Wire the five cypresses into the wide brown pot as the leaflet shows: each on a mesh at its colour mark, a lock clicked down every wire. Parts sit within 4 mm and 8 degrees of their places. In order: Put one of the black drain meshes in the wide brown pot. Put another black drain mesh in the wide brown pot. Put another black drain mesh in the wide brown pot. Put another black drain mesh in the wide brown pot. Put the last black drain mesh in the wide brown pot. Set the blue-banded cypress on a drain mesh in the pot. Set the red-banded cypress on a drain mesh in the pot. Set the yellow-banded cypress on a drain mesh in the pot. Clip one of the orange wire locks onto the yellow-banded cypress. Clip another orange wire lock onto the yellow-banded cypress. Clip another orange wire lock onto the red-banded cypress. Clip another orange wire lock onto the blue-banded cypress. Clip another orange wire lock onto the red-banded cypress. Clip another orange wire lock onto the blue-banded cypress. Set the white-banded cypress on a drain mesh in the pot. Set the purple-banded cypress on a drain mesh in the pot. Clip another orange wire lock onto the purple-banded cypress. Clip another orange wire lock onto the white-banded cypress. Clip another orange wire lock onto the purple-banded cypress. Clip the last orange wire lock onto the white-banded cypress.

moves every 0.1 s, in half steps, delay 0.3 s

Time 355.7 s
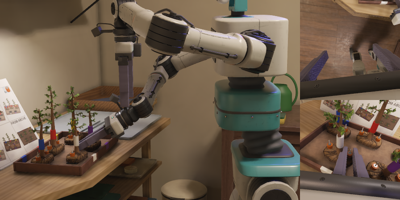C512 R435630670414550490488500599015e516571744 L483577610500600500505500600128e511524542

hold
hold
hold
hold
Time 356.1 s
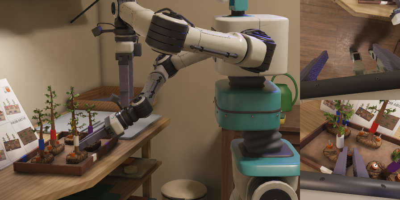C512 R435630670414550490488500599016e516570744 L484577610500600500505500600128e511523542

hold
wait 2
R519486502
R541470506500502500540
R557450511501508493540e502476521
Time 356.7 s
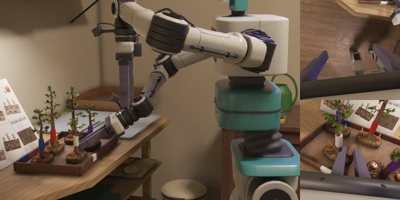C512 R435630670414550490488500599020e516570744 L484577610500600500505500600128e511523542

R566434511502512486540e493464513
R559422510502516481540e487458505
R549414508501518479527e479452495
R545408508501518477500e477448490
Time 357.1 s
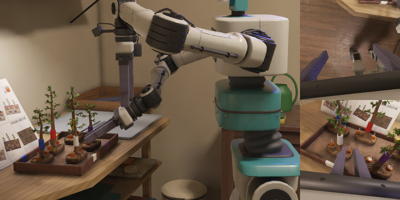C512 R445622672416553493492500600032e517567747 L484577610500600500505500600128e511523542

R544408507500518478500e477452482
R541412506499518480500e478452480
R537420506500516482500e480454479
R529436503500510487500e486464487
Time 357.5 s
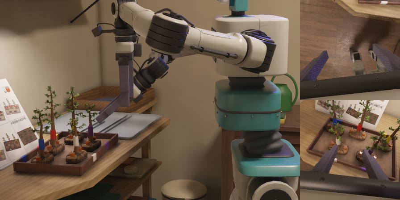C512 R456602674425566503505500600070e513557747 L484577610500600500505500600128e511524542

R517456502
R507478501501502497500
hold
R500500500
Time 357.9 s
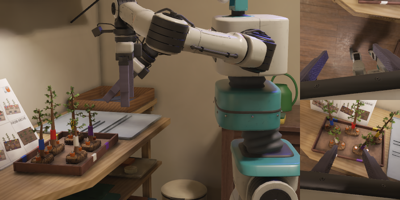C512 R463586675433574509514500599070e510547744 L484577610500600500505500600128e511523542

hold
hold
hold
hold
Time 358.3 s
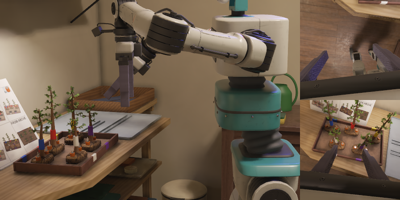C512 R464585675434574510514500599070e509546743 L484577610500600500505500600128e511523542

hold
hold
hold
hold
